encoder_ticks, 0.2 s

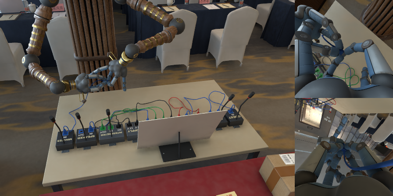R joints 58 33 -90 95 115 -72 -154, 527 59 197, -27 96 -11, -92 -22 33, 9, tips 0 -16 178, 15 0 179, 0 13 178, -11 -1 178. L joints 59 70 -104 116 94 -63 50, 521 82 179, -17 -57 -81, -99 9 14, 11, tips 0 16 161, 115 0 177, -2 -15 161, -127 0 173. Torso joints 384. Base. Camera 1773 102 965, -79 15 -60, 19 98 0
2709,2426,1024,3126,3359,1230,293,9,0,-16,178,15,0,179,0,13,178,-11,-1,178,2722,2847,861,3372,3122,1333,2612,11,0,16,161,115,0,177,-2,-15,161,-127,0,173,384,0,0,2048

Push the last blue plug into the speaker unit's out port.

2711,2426,1023,3128,3357,1232,298,0,0,3,166,-15,0,158,0,-17,157,17,0,157,2733,2855,869,3382,3132,1324,2611,22,0,20,162,133,0,168,0,-22,162,-138,0,164,384,0,0,2048
